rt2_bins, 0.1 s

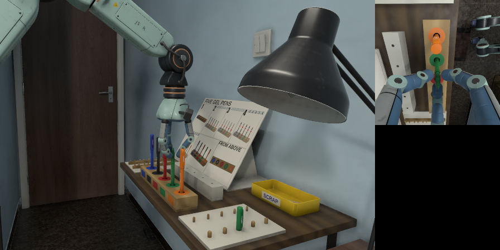R 467 -71 131, 0 1 -100, -74 67 1, 15, tips 0 -16 147, 14 8 146, -13 8 146. Base. Camera 31 -698 309, 60 79 -13, 79 -61 2

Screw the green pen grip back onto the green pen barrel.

0 128 128 128 129 126 142 241 128 130 128 126 127 128 130 127 128 128 128 128
